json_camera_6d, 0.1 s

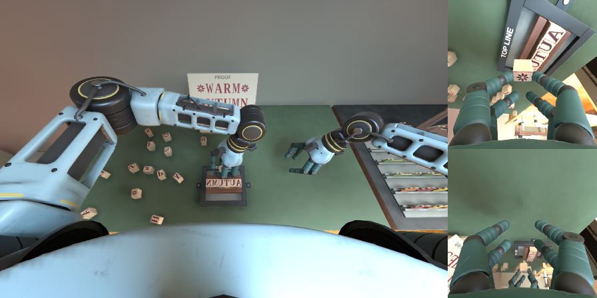R 254 51 540, -39 48 79, 7 87 -49, 38, tips 19 -27 131, 19 27 131, -19 28 131, -19 -28 131. L -16 69 516, -37 59 72, 37 80 -47, 25, tips 19 21 131, 19 -20 131, -19 -12 129, -19 14 129. Base. Head 0 60. Camera 586, 0 -50 -87
{"right": {"position": [0.254, 0.051, 0.540], "rotation": [0.920, 0.137, 0.367, 0.068, 0.867, -0.494], "gripper": 0.038, "thumb": [0.019, -0.027, 0.131], "index": [0.019, 0.027, 0.131], "middle": [-0.019, 0.028, 0.131], "ring": [-0.019, -0.028, 0.131]}, "left": {"position": [-0.016, 0.069, 0.516], "rotation": [0.852, -0.096, 0.515, 0.373, 0.801, -0.467], "gripper": 0.025, "thumb": [0.019, 0.021, 0.131], "index": [0.019, -0.020, 0.131], "middle": [-0.019, -0.012, 0.129], "ring": [-0.019, 0.014, 0.129]}, "base": [0.000, 0.000, 0.000], "head": [-0.001, 1.050]}

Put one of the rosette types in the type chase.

{"right": {"position": [0.254, 0.051, 0.540], "rotation": [0.920, 0.138, 0.368, 0.068, 0.867, -0.493], "gripper": 0.039, "thumb": [0.019, -0.027, 0.131], "index": [0.019, 0.027, 0.131], "middle": [-0.019, 0.027, 0.131], "ring": [-0.019, -0.027, 0.131]}, "left": {"position": [0.031, 0.058, 0.536], "rotation": [0.919, 0.148, 0.365, 0.057, 0.866, -0.496], "gripper": 0.011, "thumb": [0.019, 0.016, 0.129], "index": [0.019, -0.012, 0.128], "middle": [-0.019, -0.012, 0.128], "ring": [-0.019, 0.014, 0.128]}, "base": [0.000, 0.000, 0.000], "head": [0.001, 1.049]}
